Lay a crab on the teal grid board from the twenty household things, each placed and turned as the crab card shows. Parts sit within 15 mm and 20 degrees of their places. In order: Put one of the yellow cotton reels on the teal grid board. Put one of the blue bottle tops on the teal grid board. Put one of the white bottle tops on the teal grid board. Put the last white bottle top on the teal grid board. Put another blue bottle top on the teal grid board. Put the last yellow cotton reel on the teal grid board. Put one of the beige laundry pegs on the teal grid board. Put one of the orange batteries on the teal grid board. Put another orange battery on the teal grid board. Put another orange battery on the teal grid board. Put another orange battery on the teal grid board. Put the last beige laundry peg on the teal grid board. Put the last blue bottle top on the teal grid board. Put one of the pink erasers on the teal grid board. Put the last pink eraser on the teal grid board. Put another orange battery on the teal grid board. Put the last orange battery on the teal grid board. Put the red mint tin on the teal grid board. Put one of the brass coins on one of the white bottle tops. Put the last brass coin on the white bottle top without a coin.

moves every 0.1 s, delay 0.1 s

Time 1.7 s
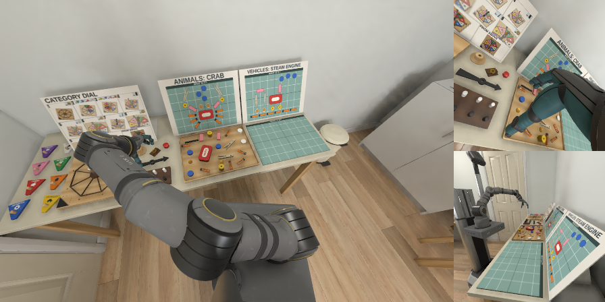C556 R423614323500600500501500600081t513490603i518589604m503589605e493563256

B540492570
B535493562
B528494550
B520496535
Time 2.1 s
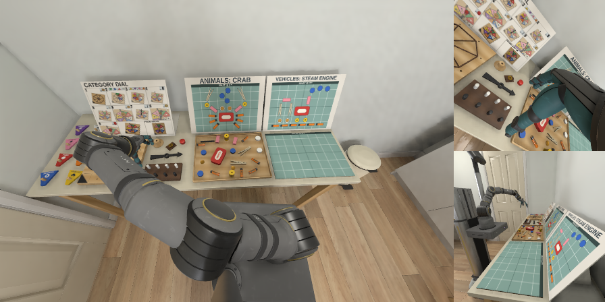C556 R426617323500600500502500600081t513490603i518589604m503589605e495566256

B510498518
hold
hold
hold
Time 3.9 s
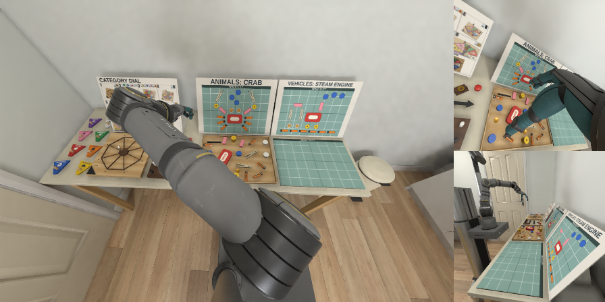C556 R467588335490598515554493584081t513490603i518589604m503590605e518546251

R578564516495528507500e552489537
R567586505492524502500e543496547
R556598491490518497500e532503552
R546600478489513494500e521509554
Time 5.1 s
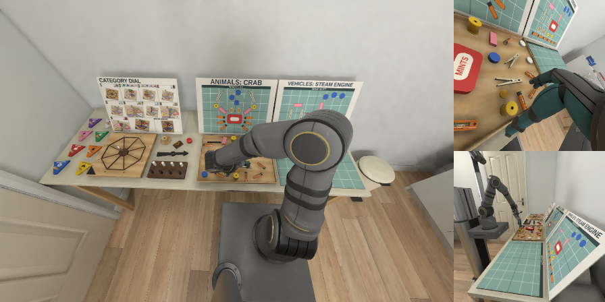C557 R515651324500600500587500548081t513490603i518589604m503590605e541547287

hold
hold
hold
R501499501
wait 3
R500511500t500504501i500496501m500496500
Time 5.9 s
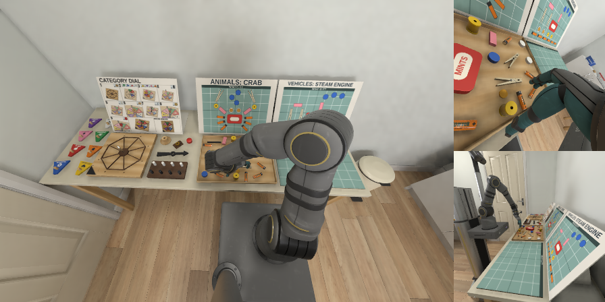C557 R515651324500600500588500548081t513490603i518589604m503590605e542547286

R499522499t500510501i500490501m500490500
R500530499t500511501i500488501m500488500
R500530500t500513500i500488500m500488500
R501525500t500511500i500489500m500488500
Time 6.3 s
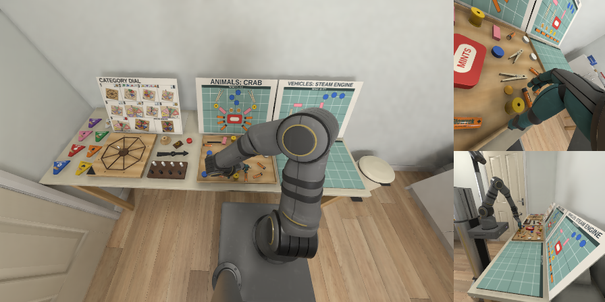C557 R514659324500600500588500548067t513499605i518578606m503579605e540550292

R500518500t500511500i500489500m500488500
R501509500t500505500i500497500m500498500
R501503500t501518498i500490499m500495499
Rt500503500i500497500m500497500
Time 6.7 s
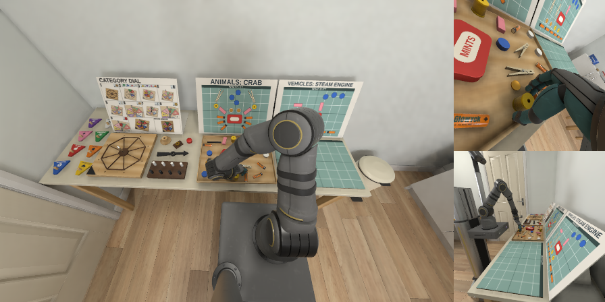C557 R514665324500600500588500548046t513510605i518568606m504569605e538555298

Rt500510499i500492499m500494499
Rt499496500i500502500m500498500
Rt499500500i500498500m500498500
Rt500502501i500496501m500496501
Ri500496500
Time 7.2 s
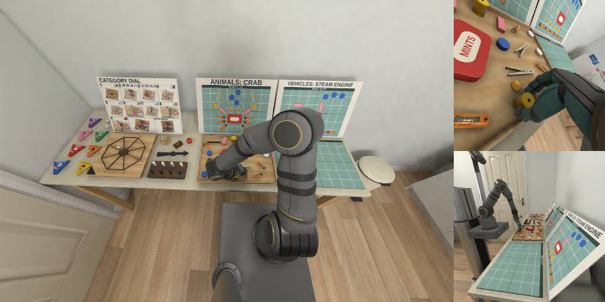C557 R514665324500600500588500548035t513517604i518563605m504565605e538555298

Rt500504500i500495500m500495500
Rt500505500i500494500m500495500
Rt500505500i500495500m500495500
Rt500500499i500499500m500495500
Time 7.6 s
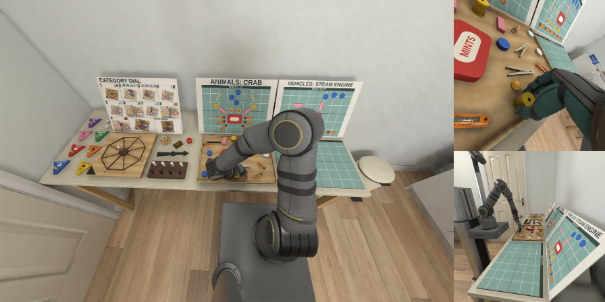C557 R514665324500600500588500548025t513521605i518558606m504559605e538555298

Rt500499500m500495500
R501499500t500505499i500495499m500499499
R501491501t501512498i500492498m500499499
R504482502
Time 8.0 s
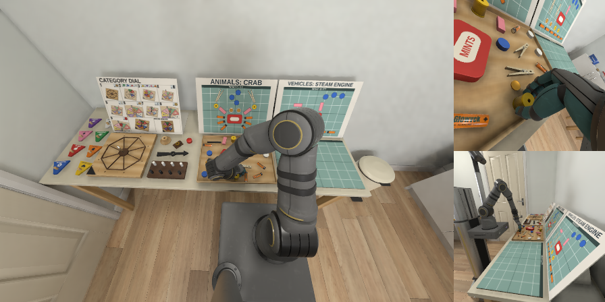C557 R515664324500600500588500548023t513520605i518555606m504556605e538555298

R515473506m500498499
R529470512t501511497i499493498m500497499e518477463
R544475519e519479462
R554484523t501511497i499492498e517485468
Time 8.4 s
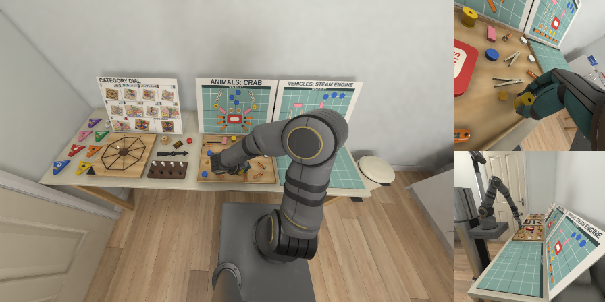C557 R521655326500600500587500548021t513522605i518555605m503557605e542549290

R560493525t501512497
R562497526i500491498m500496499
R563499526t501513496i500490497
R562500527t501514496
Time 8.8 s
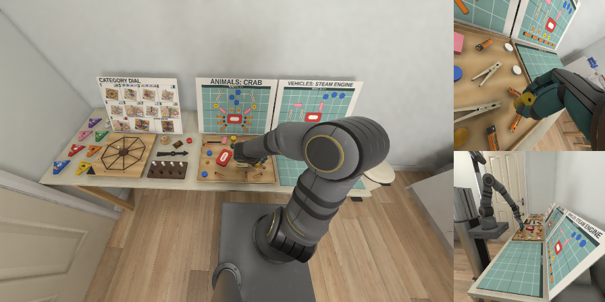C557 R541652335500600500587500548021t513522605i518555606m503556605e547545280

R562500527i499490497
R562500527
R563500526t502514496
R563501527
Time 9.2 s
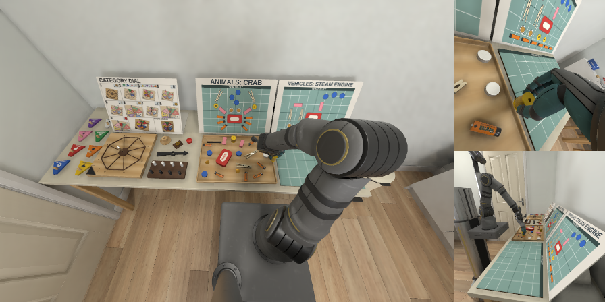C557 R563652344500600499587500548021t512522604i518555606m503556605e553545280

R561504526e529512512
R557509525
R545516519
R531520514
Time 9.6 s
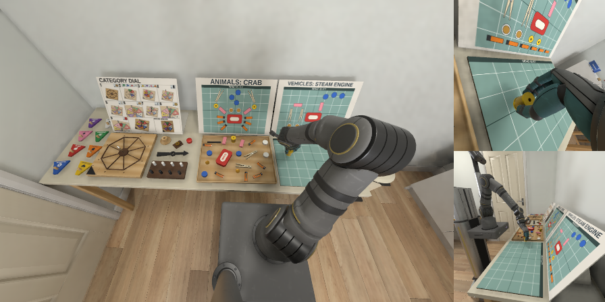C557 R584654353500600499588500548021t512522604i518555606m503556605e562549284

R516515507
hold
R501502501
hold
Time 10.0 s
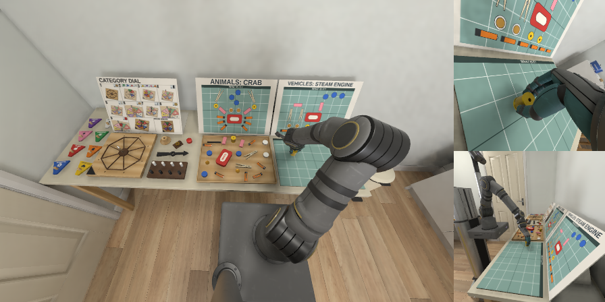C557 R590659355500600500587500548021t512522604i518555606m503556605e568553288

hold
R500506500
R501513499
R501515499
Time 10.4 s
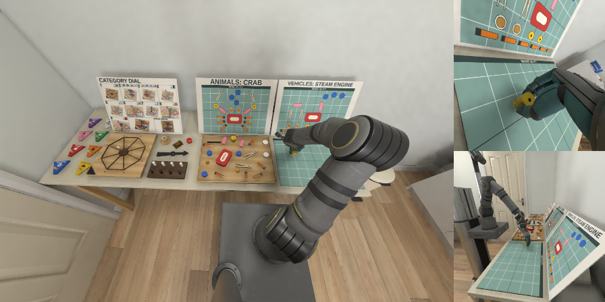C557 R590660356500600500587500548021t512522604i518555606m503556605e568554289

R501511500
R500505500
R500502500
hold
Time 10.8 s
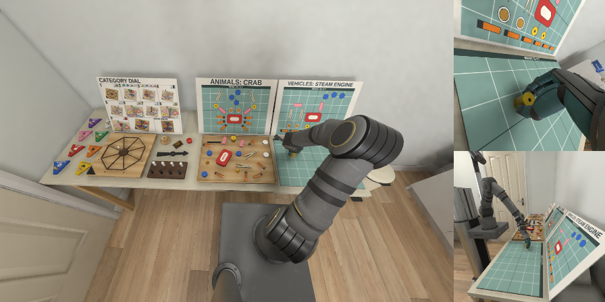C557 R590664355500600500587500548021t512522604i518555606m503556605e569556291

hold
hold
hold
R500501500
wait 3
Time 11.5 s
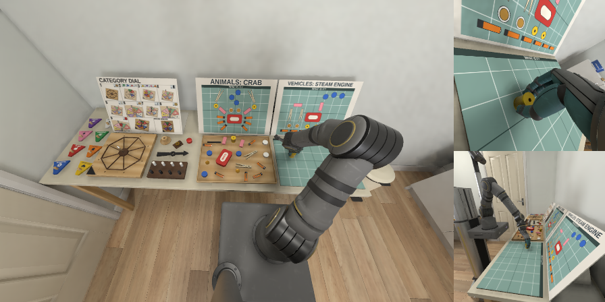C557 R590664355501600500588499548021t512522604i518555606m503556605e569556291

R500501500t501507498i499495498m500498499
Rt500499500i500499500m500499500
Ri500501500m500501500
Rt500499500i500502500m500502500
R500499500t500498500i500502500m500503500
R500497500t500497500i500503500m500503500
R499489500t500492500i500509500m500508500
R497481501t500491500i500511500m500509500
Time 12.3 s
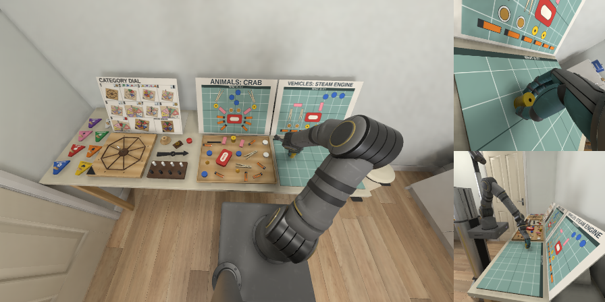C557 R590664355500600500587500548027t512519604i518558606m503559605e569556291

R487471501500498501500i500508500
R473466502500497501500t501496500
R456471502500495500500
R444481503500494500500m501500500
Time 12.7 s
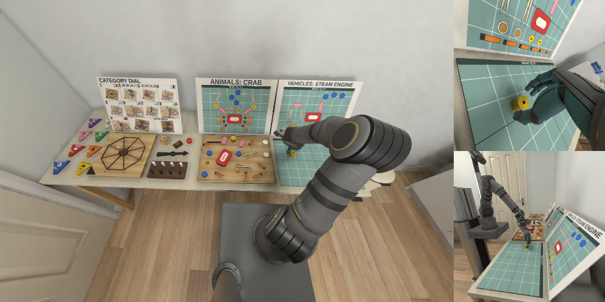C557 R586655355500600500587500550044t512511604i518568606m503568605e565551286

R437491502499493500500
R434496503499493500500e486499505
R433499503500493500500e488502509
R433500503500493500500e489504512
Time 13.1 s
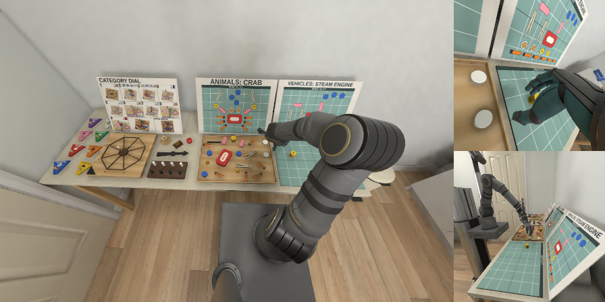C557 R565650356500600500582500557045t513510604i518568606m504568605e557548285

R433500503500493501500e487505515
R433500502500493500500e487507517
R434502502500493501500
R437504502500493500500
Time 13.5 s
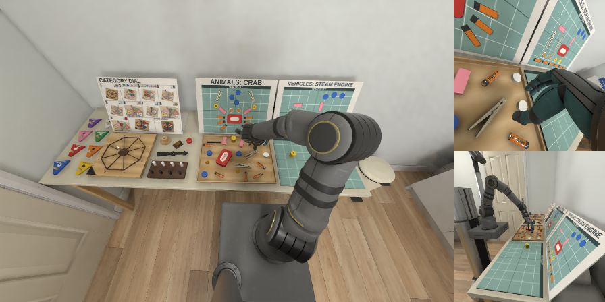C557 R541650357500600500577500563045t513510604i518568606m504568605e553550290

R449508502500494500500
R463511502500496500500
R480509501
R492504501500499501500
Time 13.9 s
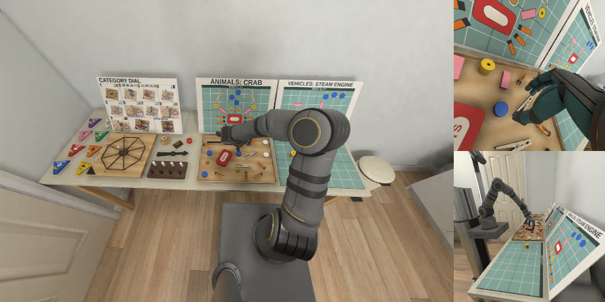C557 R522653358501600500573499569045t513510604i518568606m504568605e548554298

hold
hold
hold
R501500500
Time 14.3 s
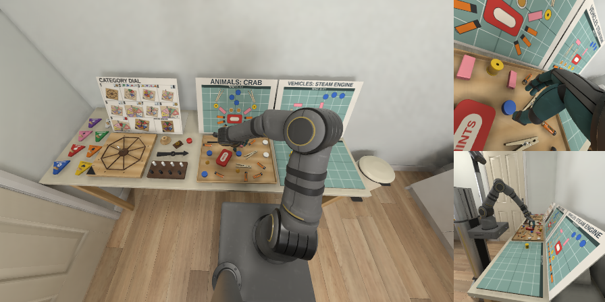C557 R519654358500600500572500569045t513510604i518568606m504568605e547555299

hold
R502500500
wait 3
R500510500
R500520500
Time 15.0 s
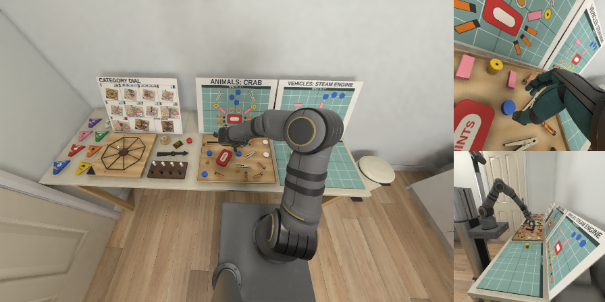C557 R520654358500600500572500569045t513510604i518568606m504568605e547555299

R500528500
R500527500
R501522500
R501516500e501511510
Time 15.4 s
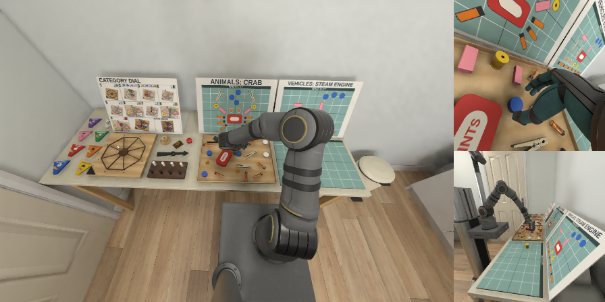C557 R520662358500600500572500569045t513510604i518568606m504568605e546559303

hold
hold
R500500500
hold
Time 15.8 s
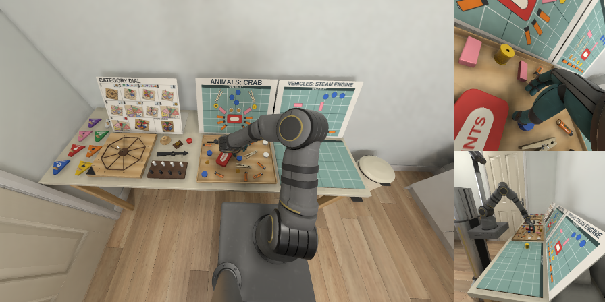C557 R520666358500600500572500569045t513510604i518568606m504568605e546562306

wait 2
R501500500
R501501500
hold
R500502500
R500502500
